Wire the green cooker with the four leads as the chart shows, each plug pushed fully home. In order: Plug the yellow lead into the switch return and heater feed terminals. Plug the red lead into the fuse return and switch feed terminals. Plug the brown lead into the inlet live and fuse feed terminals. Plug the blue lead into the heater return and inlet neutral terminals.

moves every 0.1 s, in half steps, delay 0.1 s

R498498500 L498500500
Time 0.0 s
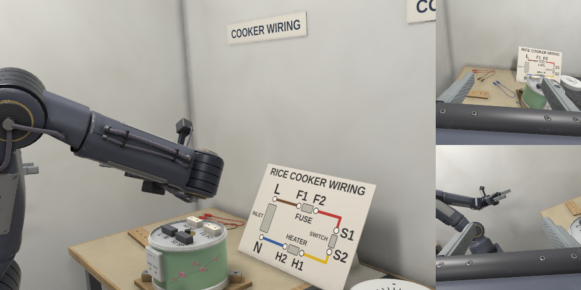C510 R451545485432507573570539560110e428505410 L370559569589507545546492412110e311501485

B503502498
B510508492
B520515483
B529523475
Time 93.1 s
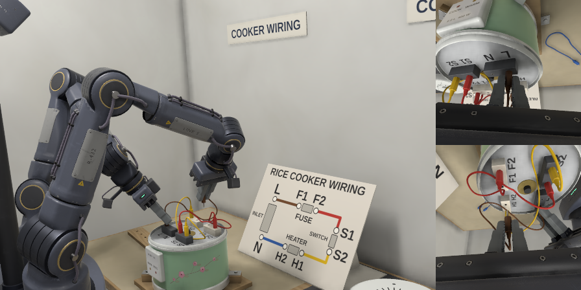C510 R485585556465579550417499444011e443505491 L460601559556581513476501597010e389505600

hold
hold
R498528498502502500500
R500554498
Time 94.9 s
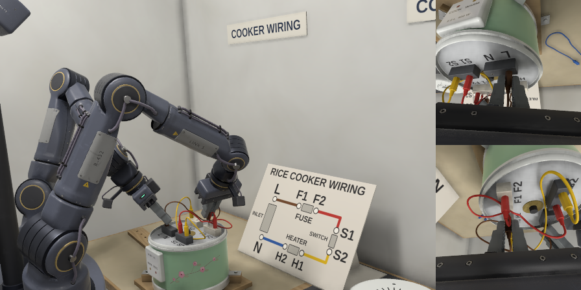C510 R487597555466580549417499444011e448509494 L460601559556581513476501597010e389505600

R498510500
R496512500
R496510498
R498512498498500500500
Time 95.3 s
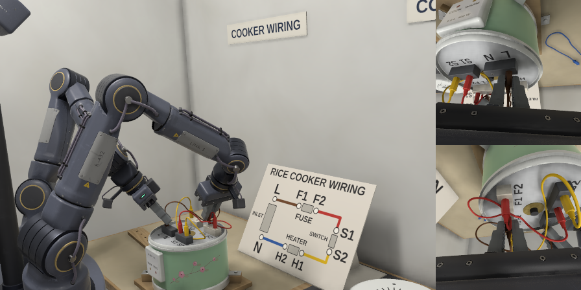C510 R487598556466580549417499444011e449509495 L460601559556581513476501597010e389505600

R498514498
R498516498e506506513
R498518498e504506514
R498520498
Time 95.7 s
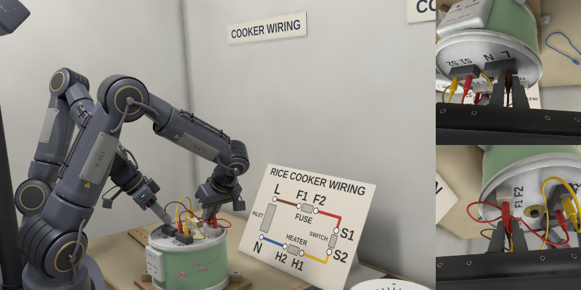C510 R487600556466580549417499444011e449509496 L460601559556581514476501597010e390505600

R498524498
R498520498
R498520498
R498518498
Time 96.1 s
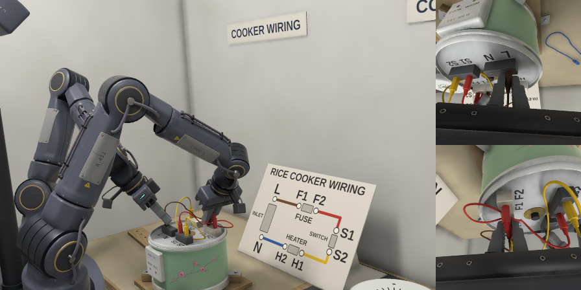C510 R487601556465580550417499444011e450510496 L460601559557581514476501597010e390505600

R498514498
R498510498
R498504498
R498500498
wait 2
